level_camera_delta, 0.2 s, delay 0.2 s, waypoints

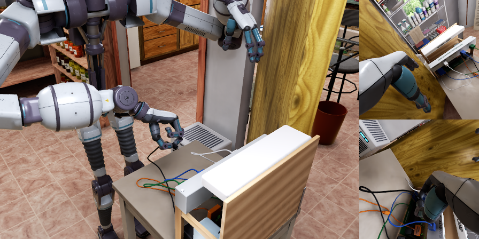R -14 672 889, 40 81 -42, 77 -6 63, 1, tips 23 42 133, 27 71 136, 9 56 78. L 218 391 1090, 0 100 0, -60 0 80, 119, tips 21 13 152, 30 -130 154, 6 -130 154. Camera 873, 0 53 85, 100 0 0

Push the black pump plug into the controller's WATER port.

R590501472499495499499t503513493i503486493m500499500 L500501500500500500500
